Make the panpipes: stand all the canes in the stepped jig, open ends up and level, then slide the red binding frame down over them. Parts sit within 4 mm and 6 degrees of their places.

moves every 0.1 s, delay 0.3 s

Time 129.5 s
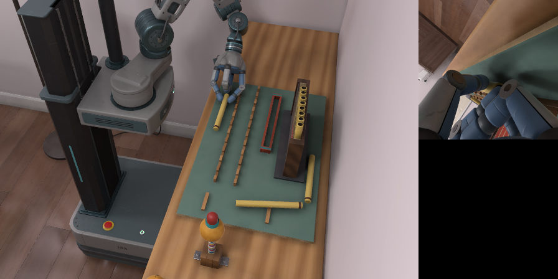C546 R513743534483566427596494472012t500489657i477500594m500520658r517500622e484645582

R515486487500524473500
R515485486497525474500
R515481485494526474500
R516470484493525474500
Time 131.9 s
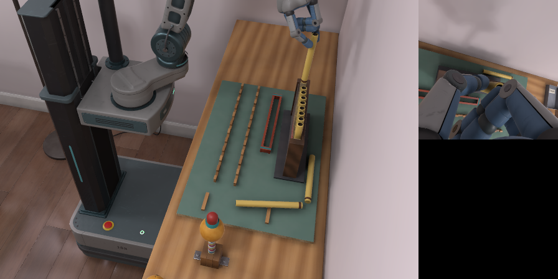C546 R569662502545581462435501424012t500489657i477500594m500520658r517500622e483638554

R501507501499500499500
R501515502
R500523502500499499500
R500527501500499499500e485498508
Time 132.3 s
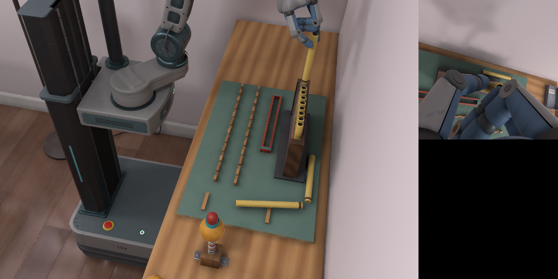C546 R569663502546580462435501424012t500489657i477500594m500520658r517500622e482638554

R500524500
R500518501500501500500
R500516500500504500500
R501518499500509500500
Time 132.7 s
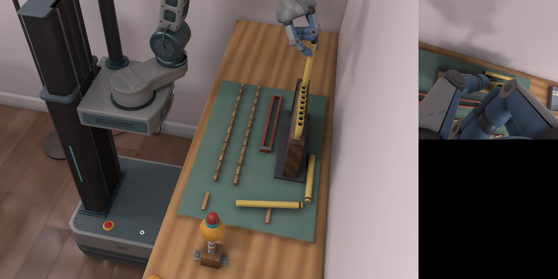C546 R569671502547580462436501423012t500489657i477500594m500520658r517500622e477637556

R501520502500515500500
R502523502500519500500
R503524501500521500500
R503524500499522500500
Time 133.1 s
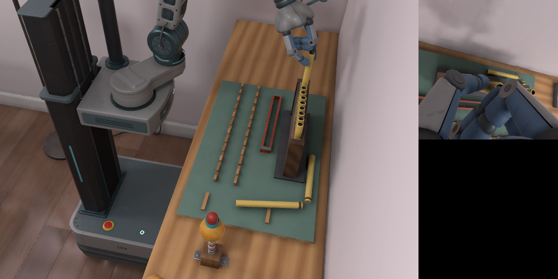C546 R569680502543580458429501430012t500489657i477500594m500520658r517500622e478637558

R503525501499522500500
R502526501500520500500
R501528500500513500500
R501529499
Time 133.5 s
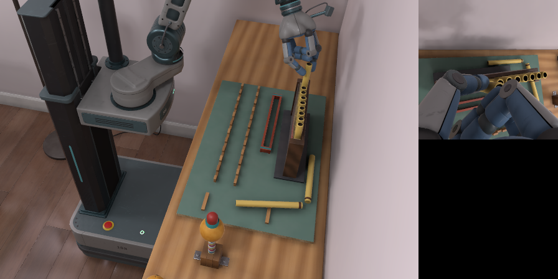C546 R570689502531580448413502451012t500489658i477500594m500520658r517500622e487640560

R500524500500501500500
R499516500
R500509500
hold
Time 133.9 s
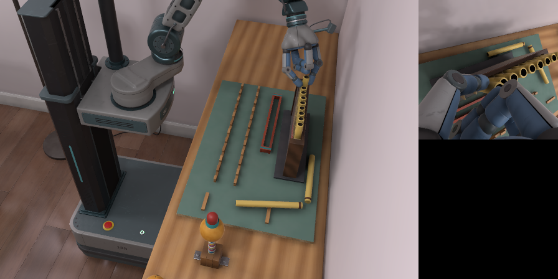C546 R570702502520579443405501469012t500489657i477500594m500520658r517500622e495644561

hold
hold
Rt500492500m500503500
Rt500488499m500505500
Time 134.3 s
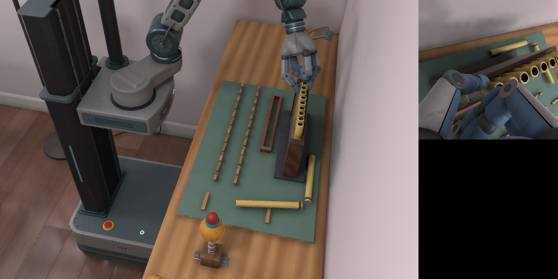C546 R570705502520579443405502469012t500489657i477500594m500520658r517500622e494645561

Rt500489498m500506500
Rt500494499m500505500
Rt500502501m500501500
Rt500504502m500499500
hold
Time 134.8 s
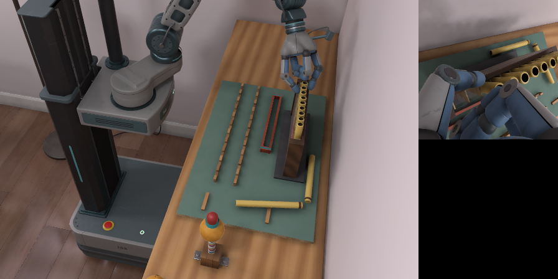C546 R570705502520580443405502469028t500478656i477500594m500525658r517500622e494645561

Rt500502500
Rt500501500
hold
hold
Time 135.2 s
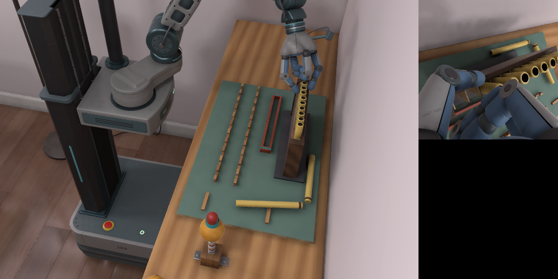C546 R570705502520580443405502469025t500481658i477500594m500525658r517500622e494645561

R499495501
R499488502500501500500
R499477502500500500500
R499469499500498501500
R499464484500492503500
R499465467500485506500
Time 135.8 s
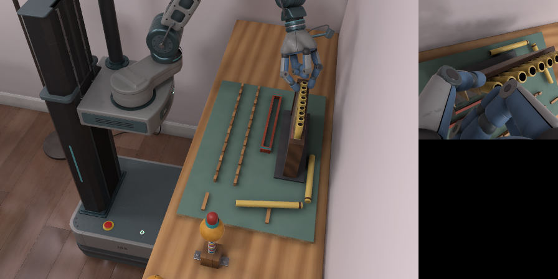C546 R570701503520580443405502469024t500482658i477500594m500524658r517500622e494644561

R498472452499480510500
R497481446498477513500
R495489444497474515500
R493494444497473516500
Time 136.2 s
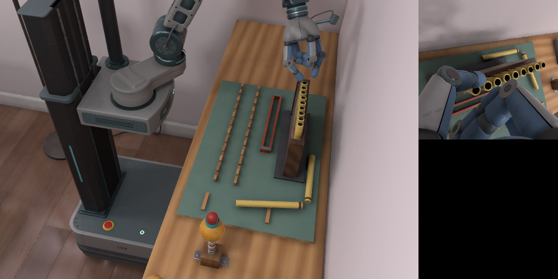C546 R570689497523580445409497459024t500482658i477500594m500524658r517500622e494642556

R492498446496472516500
R492501448495471516500
R491505451495470516500
R490508453496469516500
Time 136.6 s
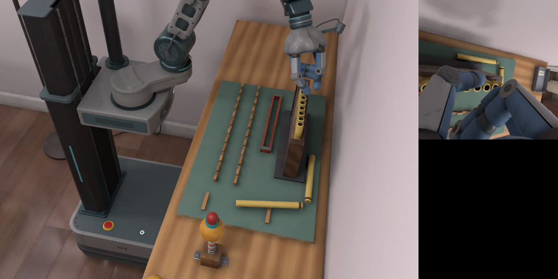C546 R568683471524584451436476427024t500482658i477500594m500524658r517500622e497641538

R490513457496468516500
R490517460497468516500
R491523465498468515500e502507470
R493529469499468515500
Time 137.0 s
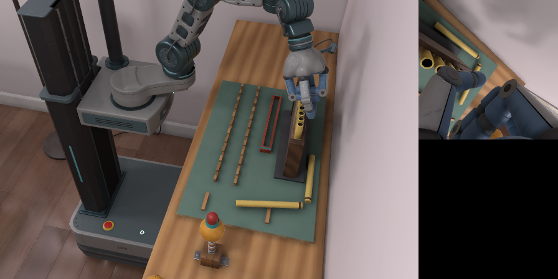C546 R564685453524586456475461411024t500482658i477500594m500524658r517500622e497642528

R494534475500467514500
R495539479501467513500
R496544483502467511500
R499547486503466510500
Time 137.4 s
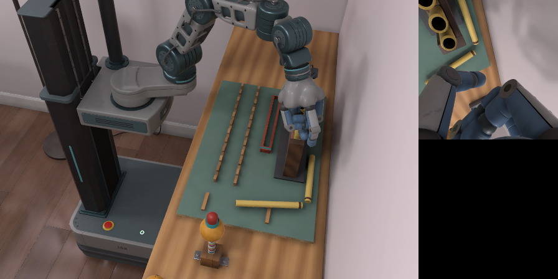C546 R560697437522591465534459415024t500482658i477500594m500524658r517500622e499645511

R501550489504467508500
R503552493505468506500
R506550499504472503500
R509544503504477501500
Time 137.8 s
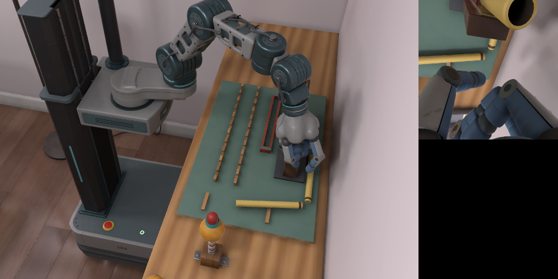C546 R559716430520596479576471442024t500482658i477500594m500524658r517500622e501651497

R508531505503485501500
R506519503502491500500
R503508502
hold
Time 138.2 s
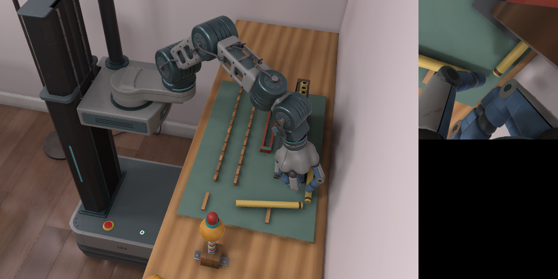C546 R562736430521598493594478473024t500482658i477500594m500524658r517500622e504657488

hold
R500500500
hold
Rt500518494m500509499
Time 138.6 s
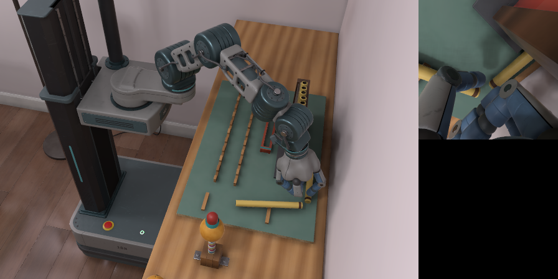C546 R563739431521598495595478478024t500482658i477500594m500524658r517500622e504658487

hold
Rm500509500
Rm500507500
hold
hold
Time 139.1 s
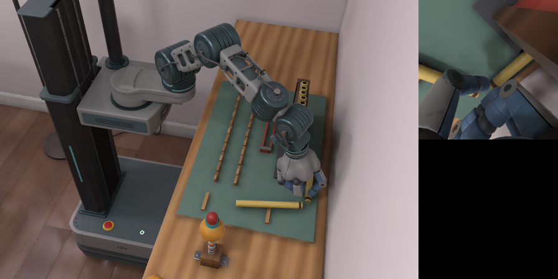C546 R563739431521598495595478477016t500495654i477500594m500530657r517500622e504658487

hold
hold
hold
hold
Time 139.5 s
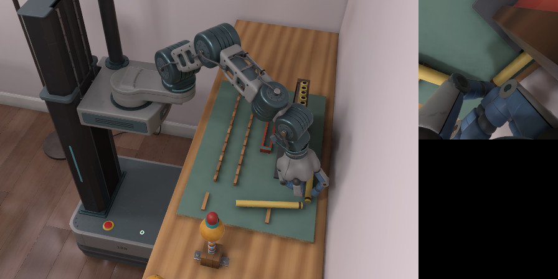C546 R563739431521598495595478477018t500500652i477500594m500536657r517500622e504658487

R503506499
R506511499500499500500
R506514499
R503513499
R501512500
R500511500
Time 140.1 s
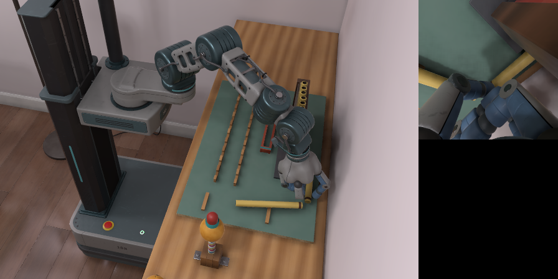C546 R565743431521598495595478478018t500500652i477500594m500537657r517500622e506660486

R500506500
hold
hold
R500501500
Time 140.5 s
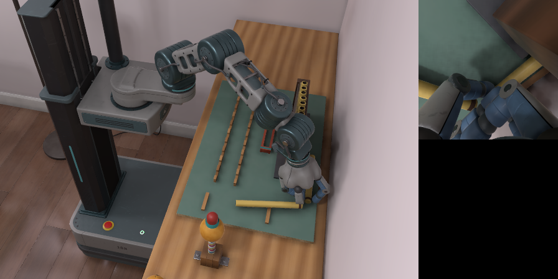C546 R565747431521598495595478478018t500500652i477500594m500537657r517500622e506662485

hold
hold
hold
Rt500497502m500491500
Rt500496503m500491501
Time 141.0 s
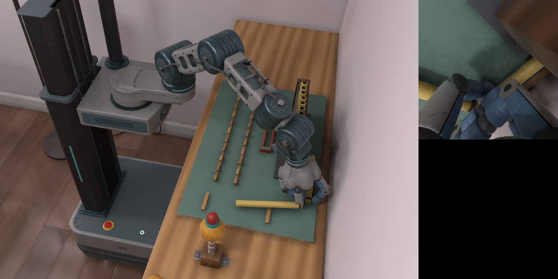C546 R565747430521598495595478478017t500500651i477500594m500537657r517500622e506662485

Rt500494504m500491500
Rt500494504m500491500
Rt500494503m500490499
Rm500489498
Rm500486496
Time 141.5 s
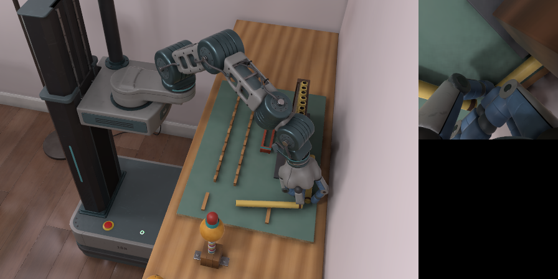C546 R566747430522597495595478478014t500499653i477500594m500531658r517500622e506662485

Rt500497501m500484494
Rt500499500
Rt500501499m500487494
Rt500504499m500489495
Rt500506498m500490495
Rt500508498m500491495
hold
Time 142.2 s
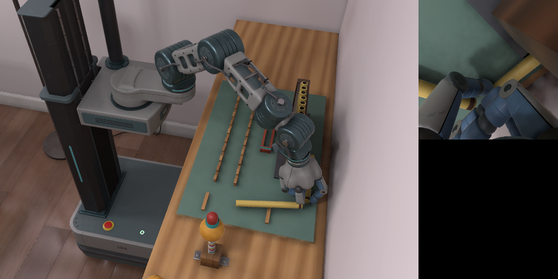C546 R566747430522597495595477478012t500496653i477500594m500527659r517500622e506662485

R500501501500500501500
R500493501
R500479500500500499500
R498461497499501497500
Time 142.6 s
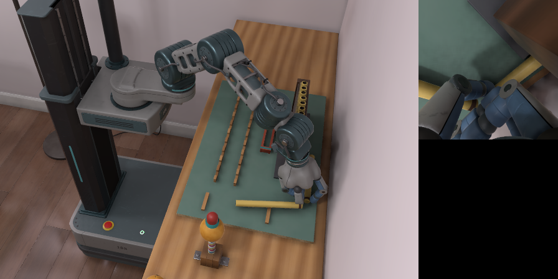C546 R565747431521598495595478478012t500500653i477500594m500531659r517500622e506662485

R496448495498502495500
R495441497497502494500
R494438499496501494500e483482512
R494438502495499494500
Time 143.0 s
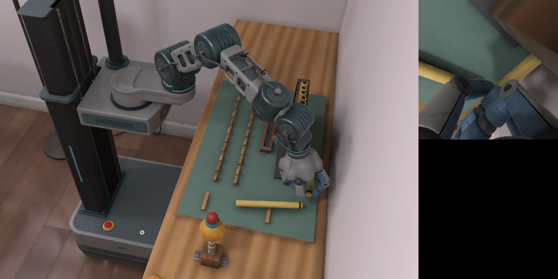C546 R565733430525597493594474477012t500499654i477500594m500530658r517500622e502656487

R494438506494498494500
R490439509493495494500
R487441514492490494500
R483450518491483497500
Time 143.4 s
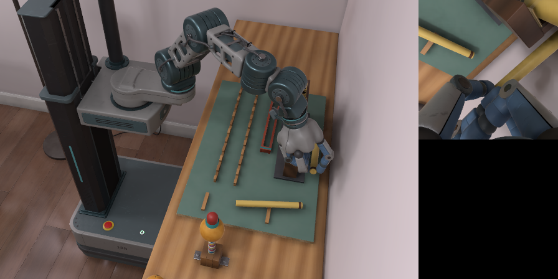C546 R562706430534593486591464480012t500499654i477500594m500530658r517500622e495648493

R478465520490475502500
R477486519491469506500
R479507517493467509500
R482526513496466511500
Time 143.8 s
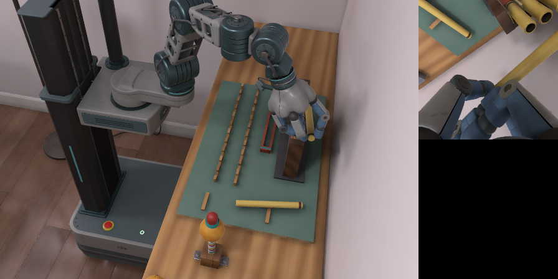C546 R555685437541589482591460507012t500499654i477500594m500530658r517500622e486641500

R486540511499466512500
R487547509501467512500
R488552508502469511500e514515491
R489554508503470510500e516520492
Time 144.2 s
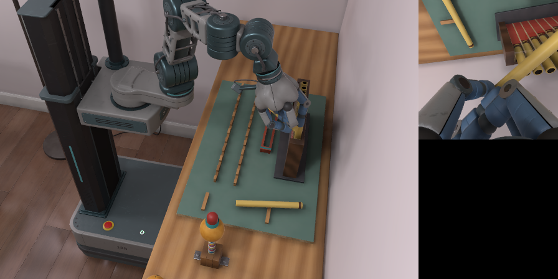C546 R547693443534594493581474552012t500499654i477500594m500530658r517500622e484641499

R489556508504471509500e515523493
R489556508504473508500e516527493
R489555508504474506500
R491551508504477505500
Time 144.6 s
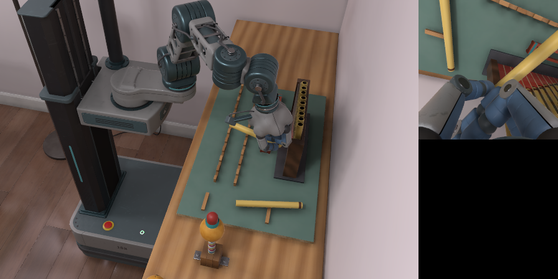C546 R543713447521597508558481580012t500499654i477500594m500530658r517500622e489646496

R492543506503482504500
R495531504502488503500
R498517502
R500507500
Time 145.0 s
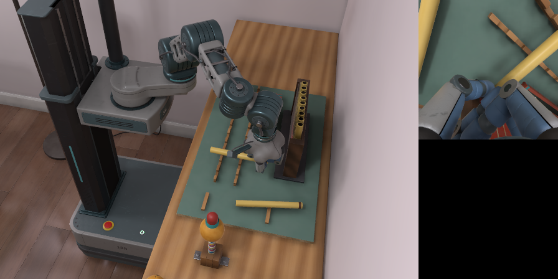C546 R538735450508598520528478594012t500499654i477500594m500530658r517500622e494659492

hold
hold
hold
hold
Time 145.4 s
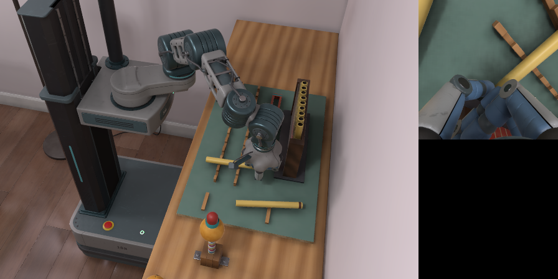C546 R537742451505597522521478595012t500499654i477500594m500530658r517500622e496665492

R500502499500500503500
R500504498501501505500
R500506499501501504500
R499507499
R499505500
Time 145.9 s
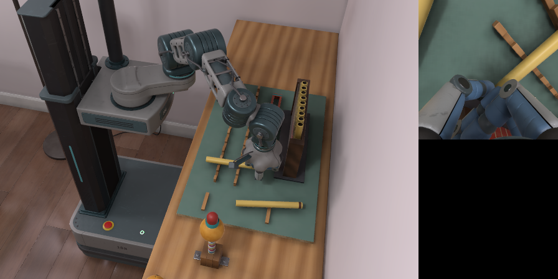C546 R537742451504598521521478595012t500499654i477500594m500530658r517500622e496666492

hold
hold
hold
Rt500501497m500505500
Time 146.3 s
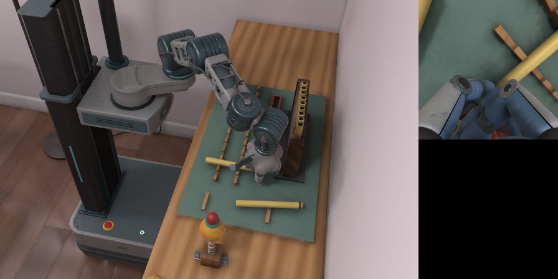C546 R537745451500597522523478595012t500499654i477500594m500530658r517500622e498668491

Rt500501496m500509500
Rm500510499
Rm500509499
Rm500501500
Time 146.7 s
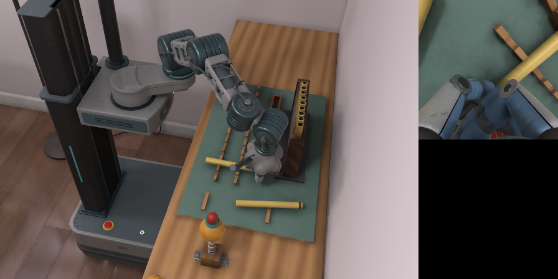C546 R537745450500597522523478595016t500500652i477500594m500534659r517500622e498668492

Rm500497500
hold
hold
hold
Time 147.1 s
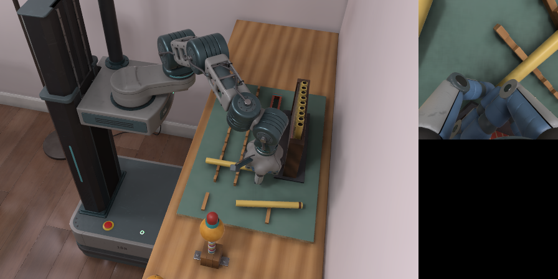C546 R537745450500597522523478595022t500500650i477500594m500541658r517500622e498668492

R501495500
R501489500
R496483500501505500500
R491481501501513501500
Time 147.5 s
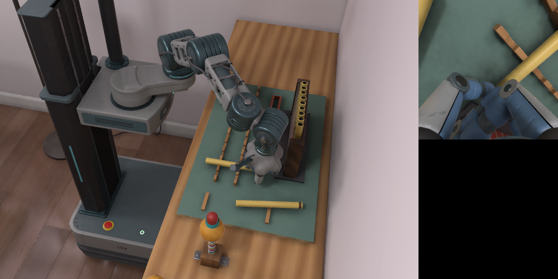C546 R537744450500597522523478595018t500500650i477500594m500537658r517500622e498668491

R486483501502523502500
R484488502502531503500
R484493503503535503500
R484495505504536503500
